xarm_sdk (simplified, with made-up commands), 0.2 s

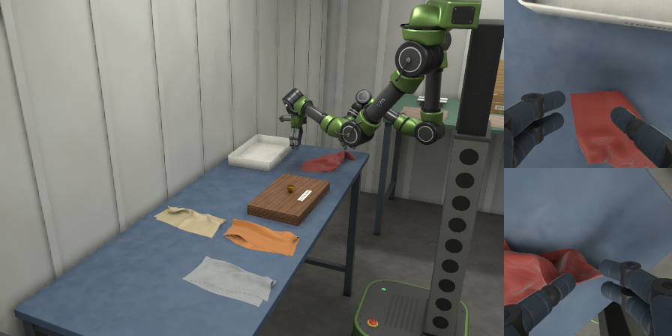R 403 -267 930, 0 -1 -100, -66 -75 1, 23, tips 0 -20 146, 12 19 147, -12 19 146. L 598 -63 979, -1 2 -100, 5 -100 -2, 43, tips 0 30 145, 12 -30 146, -12 -30 146. Base. Camera -73 1870 1690, 39 -84 -38, -91 -42 -1
right.set_servo_cartesian([402.6, -267.2, 929.8, 179.5, -0.6, -41.4])
right.set_gripper_position(152)
right.move_thumb(0.0, -20.5, 145.5)
right.move_index(11.5, 19.0, 146.9)
right.move_middle(-11.5, 19.3, 146.5)
left.set_servo_cartesian([598.0, -63.3, 979.2, -179.1, 0.3, 3.0])
left.set_gripper_position(290)
left.move_thumb(0.0, 30.4, 145.1)
left.move_index(11.5, -29.5, 146.3)
left.move_middle(-11.5, -29.9, 146.2)
base.move(0.0, 0.0, 0.0)

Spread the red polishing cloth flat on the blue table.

right.set_servo_cartesian([409.9, -267.9, 947.4, 179.0, -0.3, -40.4])
right.set_gripper_position(134)
right.move_thumb(0.0, -18.4, 145.5)
right.move_index(11.5, 17.0, 146.9)
right.move_middle(-11.5, 17.3, 146.5)
left.set_servo_cartesian([591.1, -59.7, 971.5, -179.2, 0.3, 3.7])
left.set_gripper_position(249)
left.move_thumb(0.0, 27.5, 145.0)
left.move_index(11.5, -25.6, 145.9)
left.move_middle(-11.5, -25.9, 145.8)
base.move(-0.1, 0.0, 0.0)
